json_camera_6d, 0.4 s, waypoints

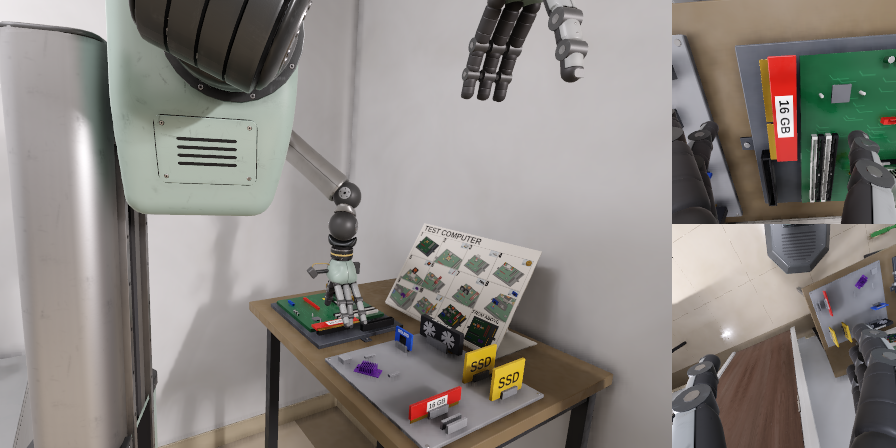R 207 -163 447, -5 98 17, -20 -18 96, 126, tips 0 -75 145, 23 74 147, 0 74 147, -23 74 147. L 7 233 1078, -5 98 19, -40 -19 90, 126, tips 0 76 145, 23 -101 130, 0 -74 147, -23 -102 129. Base. Camera 482, 5 -98 -18
{"right": {"position": [0.207, -0.163, 0.447], "rotation": [-0.978, -0.013, -0.208, -0.202, -0.181, 0.962], "gripper": 0.126, "thumb": [0.000, -0.075, 0.145], "index": [0.023, 0.074, 0.147], "middle": [0.000, 0.074, 0.147], "ring": [-0.023, 0.074, 0.147]}, "left": {"position": [0.007, 0.233, 1.078], "rotation": [-0.915, 0.028, -0.403, -0.401, -0.192, 0.896], "gripper": 0.126, "thumb": [0.000, 0.076, 0.145], "index": [0.023, -0.101, 0.130], "middle": [0.000, -0.074, 0.147], "ring": [-0.023, -0.102, 0.129]}, "base": [0.000, 0.000, 0.000]}

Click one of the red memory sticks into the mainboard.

{"right": {"position": [0.207, -0.164, 0.447], "rotation": [-0.978, -0.013, -0.208, -0.202, -0.182, 0.962], "gripper": 0.126, "thumb": [0.000, -0.075, 0.145], "index": [0.023, 0.074, 0.147], "middle": [0.000, 0.074, 0.147], "ring": [-0.023, 0.074, 0.147]}, "left": {"position": [0.002, 0.229, 1.082], "rotation": [-0.990, -0.026, -0.136, -0.128, -0.191, 0.973], "gripper": 0.126, "thumb": [0.000, 0.075, 0.145], "index": [0.023, -0.103, 0.129], "middle": [0.000, -0.073, 0.147], "ring": [-0.023, -0.102, 0.130]}, "base": [0.000, 0.000, 0.000]}
